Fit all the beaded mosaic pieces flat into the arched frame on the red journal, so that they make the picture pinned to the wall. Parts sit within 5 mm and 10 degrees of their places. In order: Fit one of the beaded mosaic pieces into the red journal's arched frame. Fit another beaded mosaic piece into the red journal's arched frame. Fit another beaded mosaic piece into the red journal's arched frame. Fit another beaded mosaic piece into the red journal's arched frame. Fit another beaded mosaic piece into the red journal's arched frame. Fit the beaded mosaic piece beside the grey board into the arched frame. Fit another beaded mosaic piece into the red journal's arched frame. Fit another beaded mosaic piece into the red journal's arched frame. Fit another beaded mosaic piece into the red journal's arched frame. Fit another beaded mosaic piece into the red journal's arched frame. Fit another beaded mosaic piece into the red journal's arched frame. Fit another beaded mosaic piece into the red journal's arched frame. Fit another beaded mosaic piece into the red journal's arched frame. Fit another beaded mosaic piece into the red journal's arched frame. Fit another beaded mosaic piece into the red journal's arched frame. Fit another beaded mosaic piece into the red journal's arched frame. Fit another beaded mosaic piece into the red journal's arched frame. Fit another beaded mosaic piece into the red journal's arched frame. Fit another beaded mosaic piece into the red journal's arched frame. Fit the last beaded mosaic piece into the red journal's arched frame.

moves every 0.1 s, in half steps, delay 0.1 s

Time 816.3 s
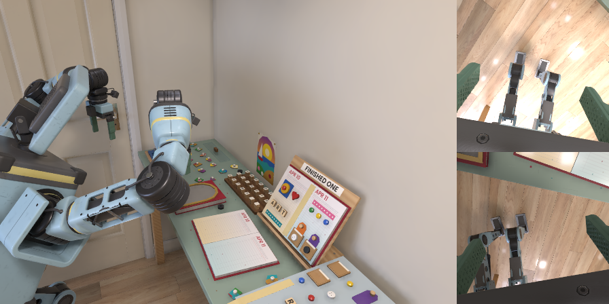C525 R459620481500600500577500437110e465595409 L382617539500600500577499437110e313585567

hold
B504500496
B514499485
B527497470
B540495457
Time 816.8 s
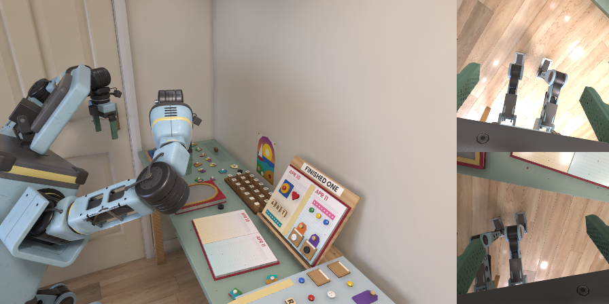C525 R462620479500600500575500434110e466595408 L387616539501600500575499434110e317585569

B550493446
B557492439
B560492436
B560492435
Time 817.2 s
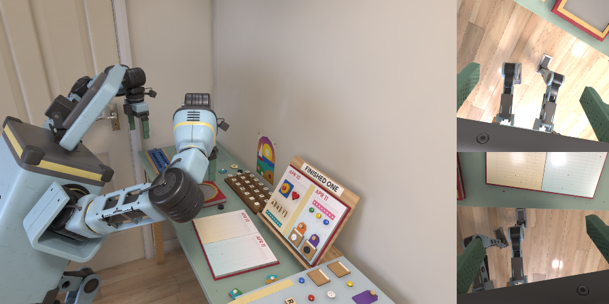C525 R484620471500600500563500422110e475595401 L420617543500600500563499422110e353585583

B556492438
B550493445
B541495456
B530496468
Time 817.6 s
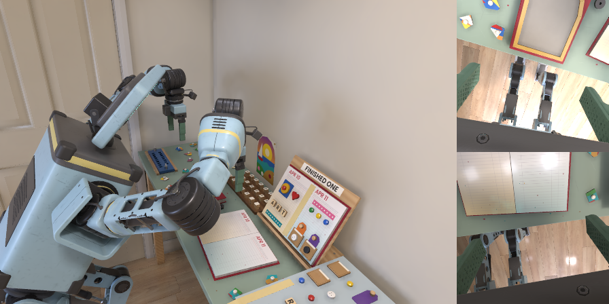C525 R506621457499600500547500412110e484595389 L458617541500600500547500412110e405585594

B516498482
hold
hold
hold
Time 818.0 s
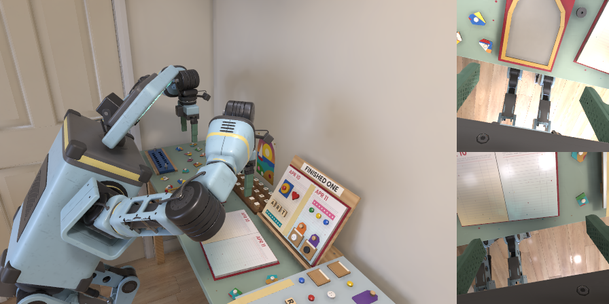C525 R509621455500600500544500410110e486595387 L464617539500600500544500410110e414585594

hold
hold
hold
hold
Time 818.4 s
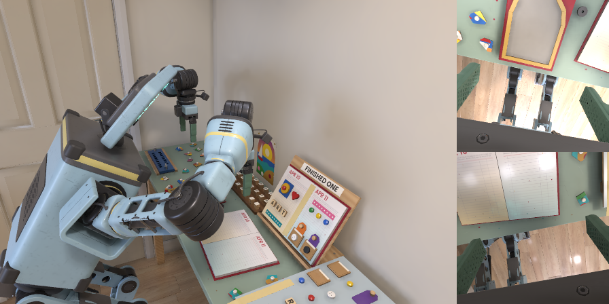C525 R509620455500600500544500410110e485595387 L464617539500600500544500410110e413585594

R504548495500506500460e510536488 L498504510500496500460
R515596490500514500460 L500512525500490500460
R527604479500524500460 L502528546500480500460
R536590469500534500460 L500544568500470500460
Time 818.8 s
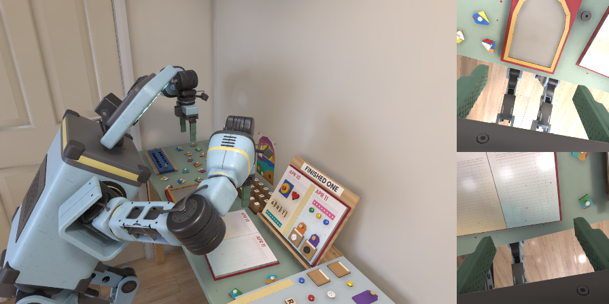C525 R511634453500600500537500407079e487602384 L464619543500600500549500413086e412586596

R545584462500544500460 L499564591500464500460e457536555
R555584455500548500464 L500578606500462500460e450544559
R561584449502550499500 L500584614500460500471e449552557
R561584449502550499500 L500586614500460500500e449552550
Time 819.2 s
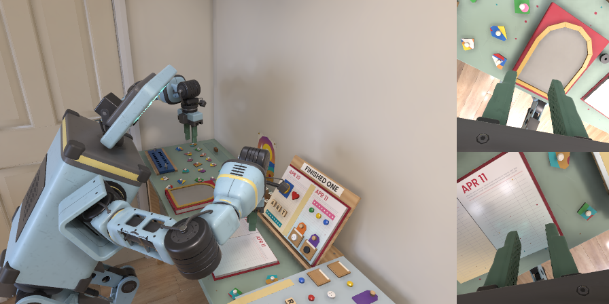C525 R524655442500600500500500400021e485614376 L464636567500600499574499432021e400597610

R557584454500548500500 L500584614500460500500
R552584457500546500500 L498584615500460500500
R541576467499538498500 L499584616502460499500
R530564475499528498500 L500584614502458499500
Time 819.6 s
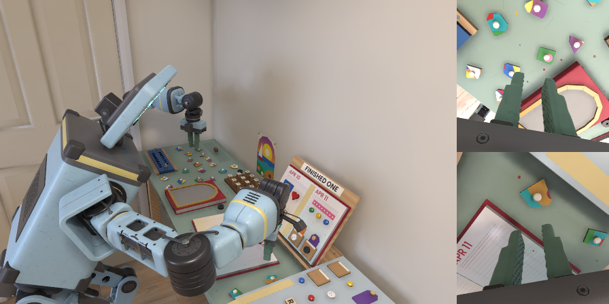C525 R535673433500600500466500406021e484620374 L464655593501600500591499458021e390608618

R516544487500516500500e500506500 L500584606500460500500e473538517
R506526494500508500500 L501582599500462500500e482534512
R502510499 L500576580502468499500e489528508
L500564555502476499500
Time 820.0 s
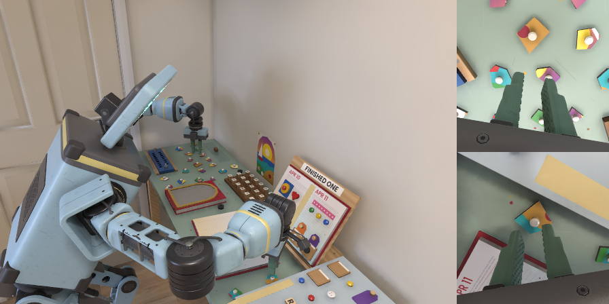C525 R537680431500600500458500409021e484621374 L463673615500600500599499486021e386616621

R500500500 L500544530502488499500
L500526513500494500500
L502512504
R500500500
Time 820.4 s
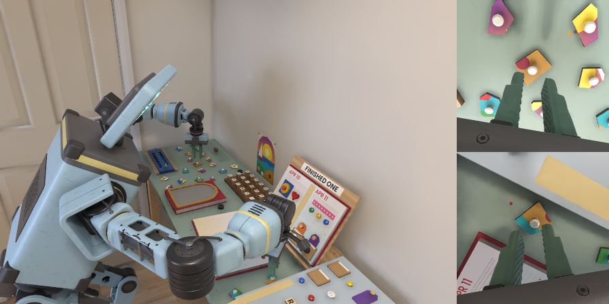C525 R537680431500600500459500409021e484621374 L463680619500600500600500492021e386619622

hold
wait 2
L499508503
L497518504502500499500
L497524504
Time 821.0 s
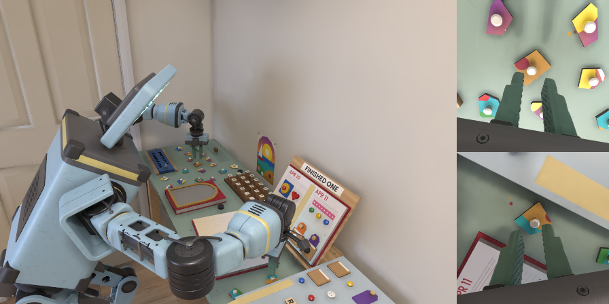C525 R537680431500600500459500409021e484621374 L464681619501600500600499492021e386620622

L499526503
L499528503
L500524500
L500512500
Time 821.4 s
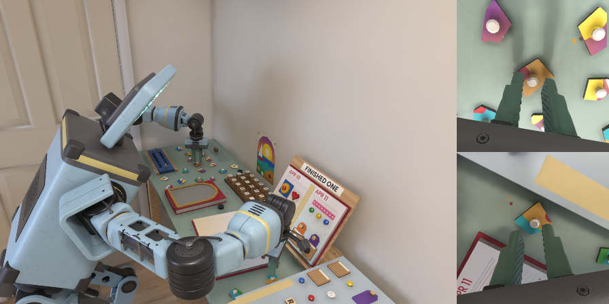C525 R537680431500600500459500409021e484621374 L463686620501600501600499492021e386622622

L500504500
hold
L500500500500500500487
hold
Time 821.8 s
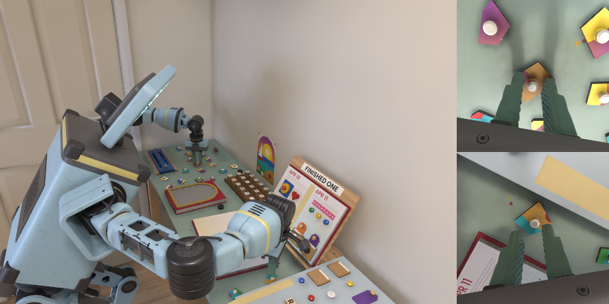C525 R537680431500600500459500409021e484621374 L463688620501600501600499492021e386622622

hold
hold
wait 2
L500490500
L499478498
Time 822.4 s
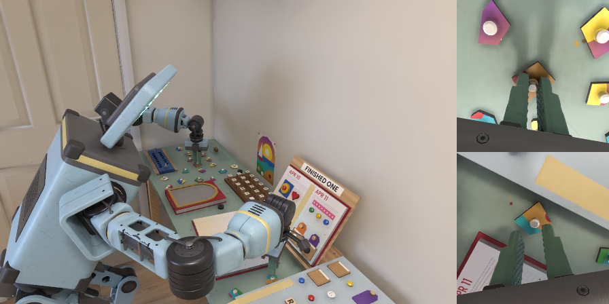C525 R537680431500600500459500409021e484621374 L463688620501600501600499492011e386622622

L500460496500504500500
L498446488500510500500
L498444467500522500500
L497456443500538500500e503478496
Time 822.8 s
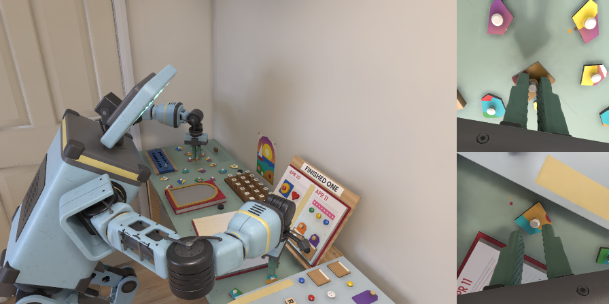C525 R537680431500600500459500409021e484621374 L463677616501600501599499483011e385619622

L494474412500556500500e504478495
L492488391500568500500
L490498376501574502500
L491500369500576500500
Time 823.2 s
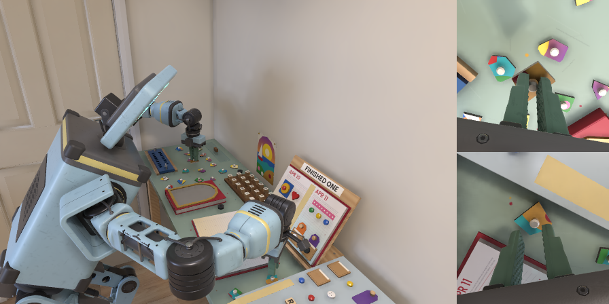C525 R537680431500600500459500409021e484621374 L461673593501600501579500439011e388615621

L491500369498574501500
L490500367498574501500e561484474
L490500367498574501500
L490500367500574500500
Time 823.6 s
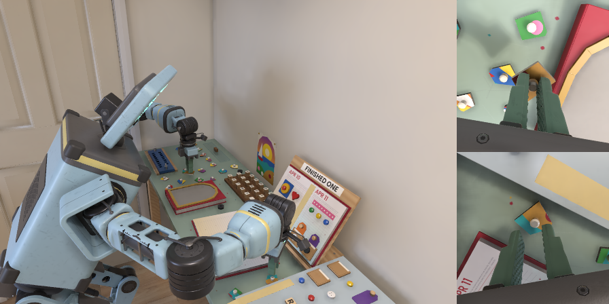C525 R537680431500600500459500409021e484621374 L459673564501600500533500406011e401613615

L490500367500576500500
L491500369498574501500e585492443
L491500382498570501500e577490441
L495500401499564498500e565492443
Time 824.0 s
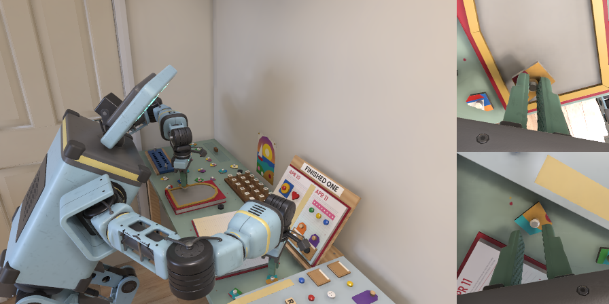C525 R537680431500600500459500409021e484621374 L457673538501600500484500401011e415612607

L494508426497550499500
L497518452498532501500
L499522478500516500500
L501520493
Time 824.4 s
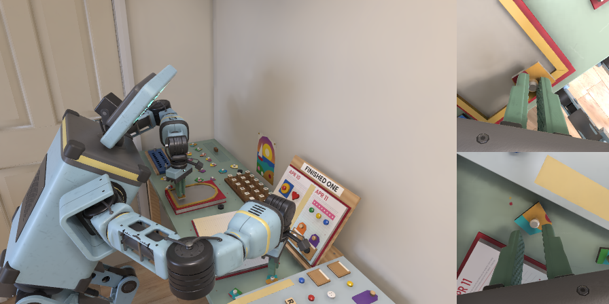C525 R537680431500600500459500409021e484621374 L456676523501600499452500413011e427613596

L500510500
hold
hold
L500500500
L500502500
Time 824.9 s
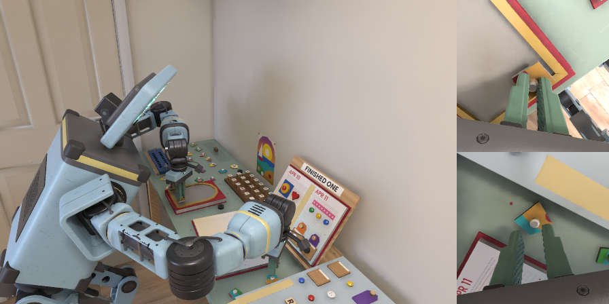C525 R537680431500600500459500409021e484621374 L456678523501600499452500413011e427613596

L500508500
L503514501
L503512501
L500508500
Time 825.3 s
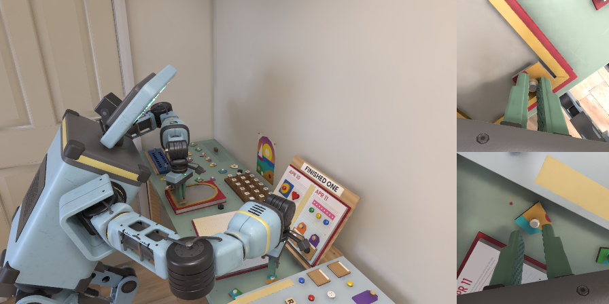C525 R537680431500600500459500409021e484621374 L456680524501600499452500412011e428615596

L500508500
L500510500
L499508498
L498506496
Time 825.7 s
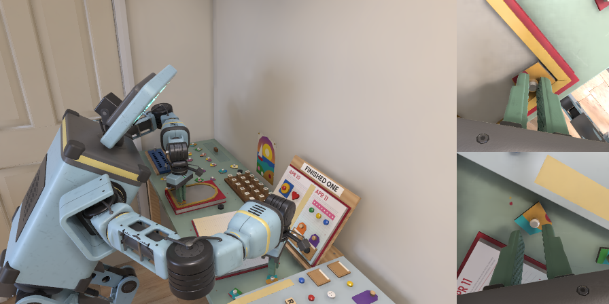C525 R537680431500600500459500409021e484621374 L456682523501600499452500412011e428616596

L498504496
hold
hold
L500500500498500501507
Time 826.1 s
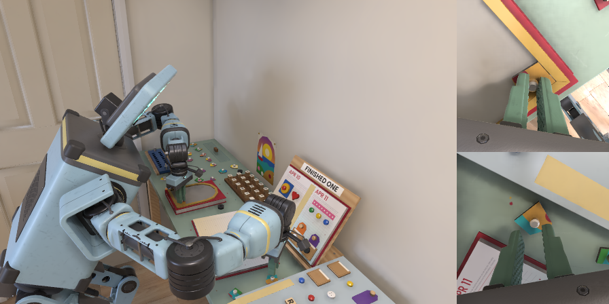C525 R537680431500600500459500409021e484621374 L456682523501600499452500412011e428616595

hold
hold
hold
L500494500
L500486500
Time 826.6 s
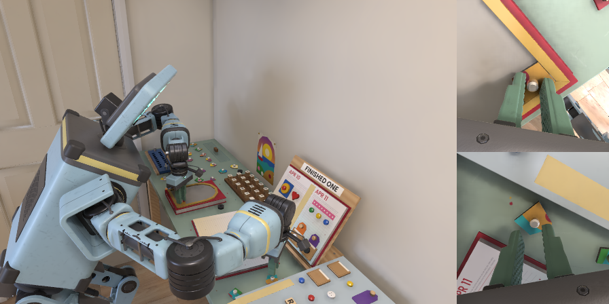C525 R537680431500600500459500409021e484621374 L456682523500600499452499412018e428616596

L501476502
L502466508500498500500
L506468524500490500503
L511484546500480500500
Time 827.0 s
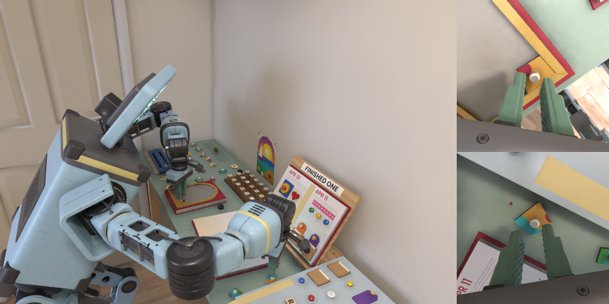C525 R537680431500600500459500409021e484621374 L456676524501600499453499412018e427614596

L516496573501470502500e457492539
L522500600501460502500
L527500617500454500500
L529502630500452500500
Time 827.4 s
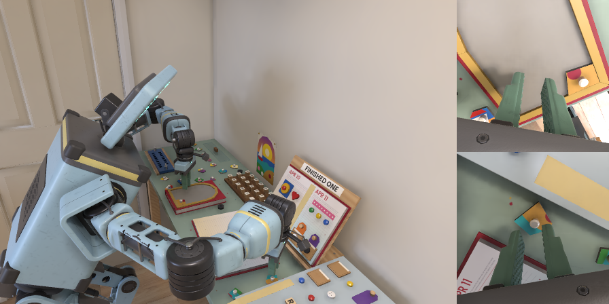C525 R537680431500600500459500409021e484621374 L461675546500600499482499402021e414613608

L528502628503454501500
L528502621503454501500e452504528
L524508600500458500500e465504519
L518518576500468500500
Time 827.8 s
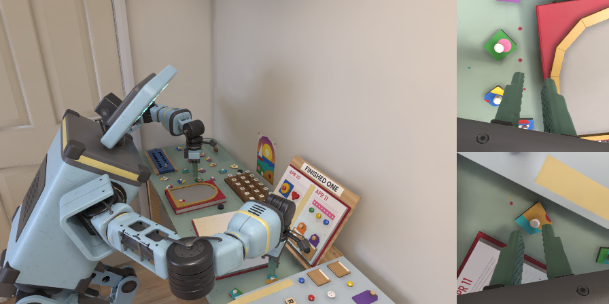C525 R537680431500600500459500409021e484621374 L467676572500600499516499401021e402616615

L511526551502478499500
L506524524502490499500
L502516508500496500500
hold
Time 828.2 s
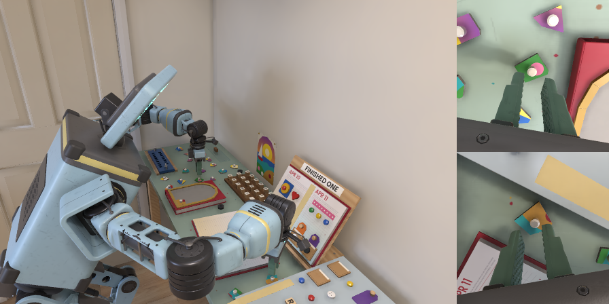C525 R537680431500600500459500409021e484621374 L469680579500600499526499404021e401618617

hold
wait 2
L500506500502500499500
L502516499
L502524499
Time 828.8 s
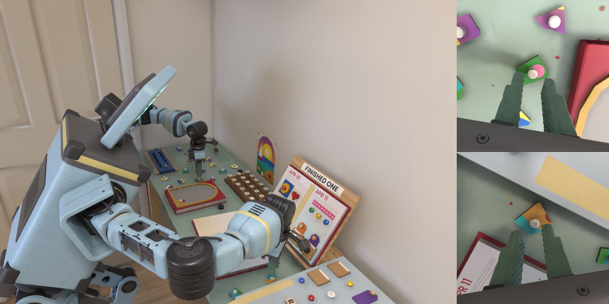C525 R537680431500600500459500409021e484621374 L469681579501600500527500404021e401619617

L501526502
L498524501
L500520500
L500512500
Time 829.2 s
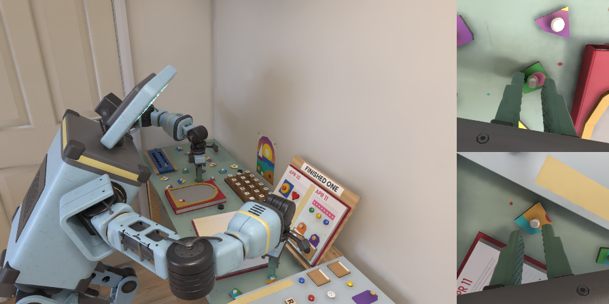C525 R537680431500600500459500409021e484621374 L469687579501600500527500404021e401621617

L500504500
hold
L500500500500500500487
hold
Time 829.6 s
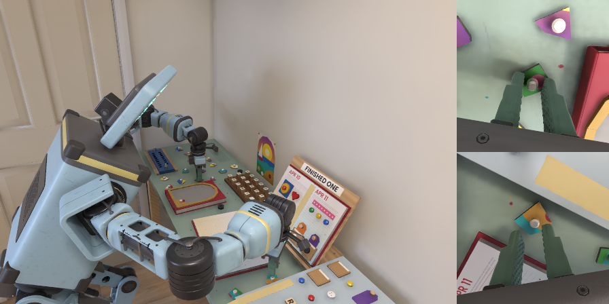C525 R537680431500600500459500409021e484621374 L469688579501600500527500404021e401622617

hold
hold
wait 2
L500490500
L499478498
